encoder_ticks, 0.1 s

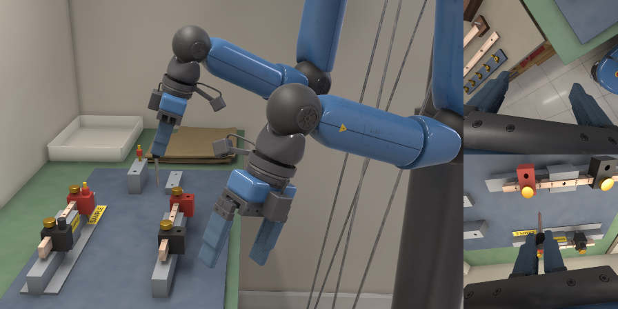R joints -19 2 115 -9 -100 25, 482 -118 217, 32 -6 -95, 16 99 -1, 14. L joints 10 -15 125 0 -88 107, 411 275 189, 37 7 -93, -82 -45 -36, 94. Torso joints 817. Base. Camera 562 908 597, -21 -91 -36, -98 22 0
1837,2069,3352,1944,912,2332,14,2163,1875,3474,2048,1049,3269,94,817,0,0,2048

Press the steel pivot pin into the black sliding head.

1748,2090,3331,1930,904,2393,0,2163,1875,3474,2048,1049,3269,94,817,0,0,2048
